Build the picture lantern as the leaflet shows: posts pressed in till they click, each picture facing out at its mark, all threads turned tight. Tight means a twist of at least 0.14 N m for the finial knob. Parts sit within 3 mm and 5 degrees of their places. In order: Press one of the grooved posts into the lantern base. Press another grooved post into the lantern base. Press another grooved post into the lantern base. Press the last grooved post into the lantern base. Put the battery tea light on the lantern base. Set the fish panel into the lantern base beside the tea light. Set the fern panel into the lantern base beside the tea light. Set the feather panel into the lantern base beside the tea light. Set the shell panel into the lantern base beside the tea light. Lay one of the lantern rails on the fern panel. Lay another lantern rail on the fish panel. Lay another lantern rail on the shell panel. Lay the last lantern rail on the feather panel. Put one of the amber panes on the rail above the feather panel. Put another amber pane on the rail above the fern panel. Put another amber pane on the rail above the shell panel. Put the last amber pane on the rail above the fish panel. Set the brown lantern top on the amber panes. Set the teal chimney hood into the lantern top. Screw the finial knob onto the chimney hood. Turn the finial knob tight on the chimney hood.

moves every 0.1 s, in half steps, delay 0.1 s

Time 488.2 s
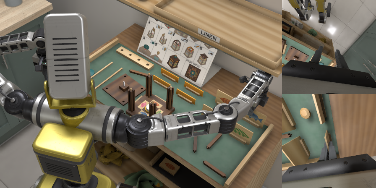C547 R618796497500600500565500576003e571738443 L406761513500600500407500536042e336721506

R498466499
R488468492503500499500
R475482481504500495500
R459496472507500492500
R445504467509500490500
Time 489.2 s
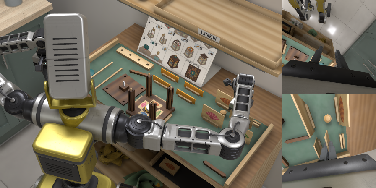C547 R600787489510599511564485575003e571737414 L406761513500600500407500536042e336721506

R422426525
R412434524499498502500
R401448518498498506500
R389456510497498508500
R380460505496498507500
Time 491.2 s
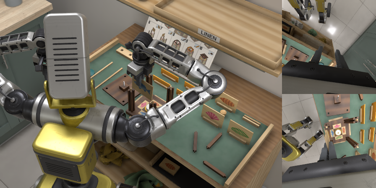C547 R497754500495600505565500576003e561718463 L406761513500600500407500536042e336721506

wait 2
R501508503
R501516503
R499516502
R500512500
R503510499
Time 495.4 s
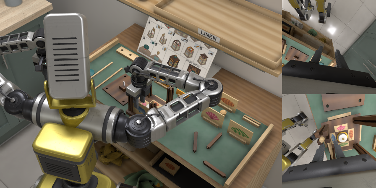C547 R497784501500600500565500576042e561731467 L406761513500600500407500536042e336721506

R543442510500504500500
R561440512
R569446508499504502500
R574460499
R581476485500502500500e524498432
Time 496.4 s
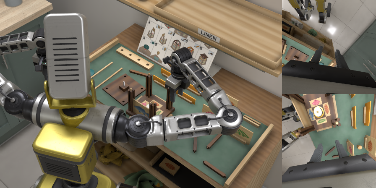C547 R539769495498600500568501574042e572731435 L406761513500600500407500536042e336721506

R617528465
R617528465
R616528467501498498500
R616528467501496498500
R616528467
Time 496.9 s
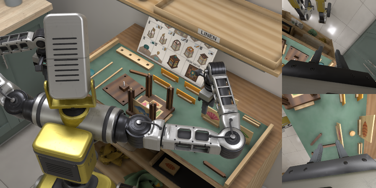C547 R570777485499600500566501575042e571736415 L406761513500600500407500536042e336721506

R609526469
R595524474
R571520481499498497500
R550514489
R527508494
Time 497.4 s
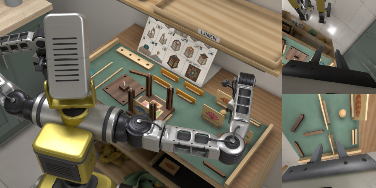C547 R595783478500600499565501576042e570737411 L406761513500600500407500536042e336721506

R511504499
R502500501
hold
hold
hold
R506518496
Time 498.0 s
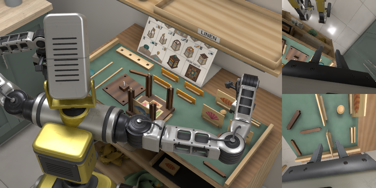C547 R598784477500600499565500576042e570737411 L406761513500600500407500536042e336721506

R512536489
R510544489
R506542494
R503536499
R500526500502500501470
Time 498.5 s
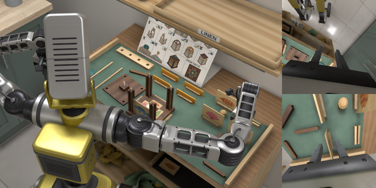C547 R600793475500600499565500576042e570737410 L406761513500600500407500536042e336721506

R498514499
hold
R500500500
R502500501500500500488
hold
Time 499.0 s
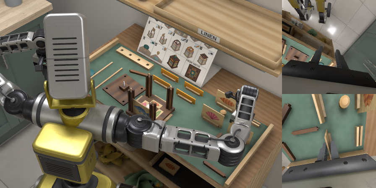C547 R600796475500600500565500576003e570737409 L406761513500600500407500536042e336721506

R500496500
R500480500
R497464501500498500500
R482458503500490500500
R461458504498480499500
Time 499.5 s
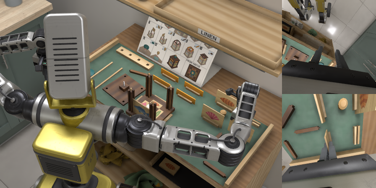C547 R599791475500600500564500577003e570737409 L406761513500600500407500536042e336721506

R431454511498464499500
R407448520498450499500
R393446526499442497500
R389446529499440497500
R390446533498438499500
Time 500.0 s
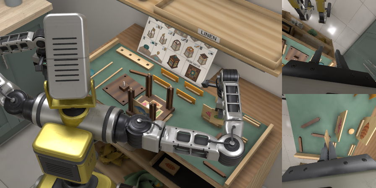C547 R577777480503600500528500596003e570736409 L406761513500600500407500536042e336721506

R390448533498438499500
R388448535499438497500e509482562 Le500502500
R389448535501438498500e506472571
R387444536501436498500e502466583
R389448535501436498500e496464589
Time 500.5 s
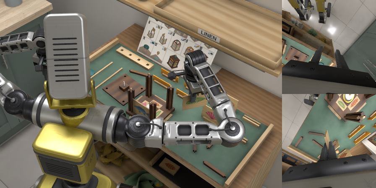C547 R547763489505600501470500595003e572732424 L406761513500600500407500536042e336721506

R395452533500440500500e490464589
R402458529500446500500e483462585
R420472524502458501500
R439488518502468501500
R463506511502480501500
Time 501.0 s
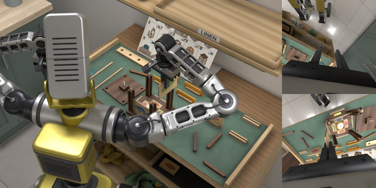C547 R522752497505600505429501570003e569723446 L406761513500600500407500536042e336721506

R483516507
R495512503499498502500
hold
hold
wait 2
R499508497
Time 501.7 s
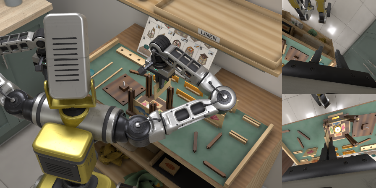C547 R518754498504600505424500565003e568723450 L406761513500600500407500536042e336721506

R499516497
R501516498
R500512500
R497510497
R497510497
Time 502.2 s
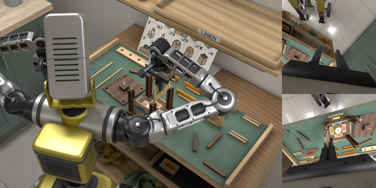C547 R518758497504600505424500565003e568724450 L406761513500600500407500536042e336721506

R497510497
R499510497
R500508500497500503500
R501508503
R501506503497500503500
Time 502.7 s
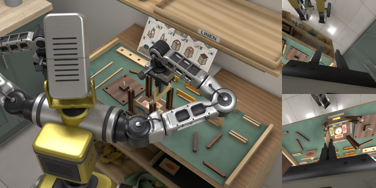C547 R518760497504600504424500565003e568725449 L406761513500600500407500536042e336721506

R500502500
hold
hold
R500504500497498503500
R501512503494498504500
R501522503494500504500
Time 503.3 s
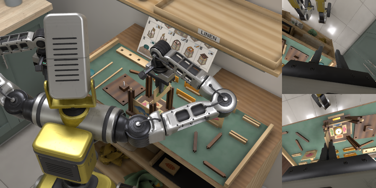C547 R518761497502600503424500565003e568726449 L406761513500600500407500536042e336721506

R502530501
R502548501
R500568500500500500500
R500578500e506522489
R500578500
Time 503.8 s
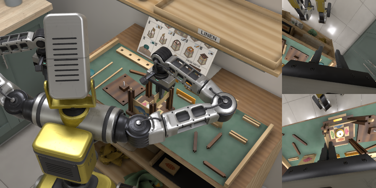C547 R518772498500600500424500565003e569731448 L406761513500600500407500536042e336721506

R500570500
R500562500
R500546500
R500528500
R500512500
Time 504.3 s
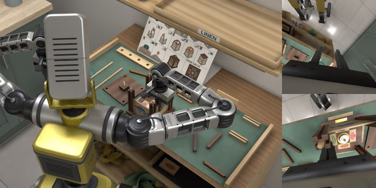C547 R518790498500600500424500565003e570736447 L406761513500600500407500536042e336721506

R500504500
hold
hold
R500502500500500500517
hold
hold
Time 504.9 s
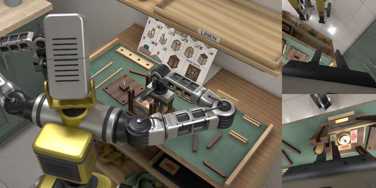C547 R518792498500600500424500565020e570737447 L406761513500600500407500536042e336721506

hold
R500486500
R500462500
R502448501500502500522
R504450499
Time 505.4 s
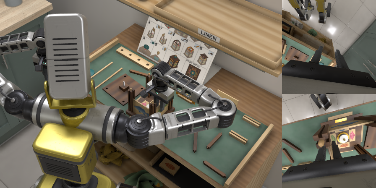C547 R518787498500600500424500565022e570736447 L406761513500600500407500536042e336721506

R518458496503510503500
R544468489506526506500
R566478486508540509500
R578490492510546508500
R592500509514554509500
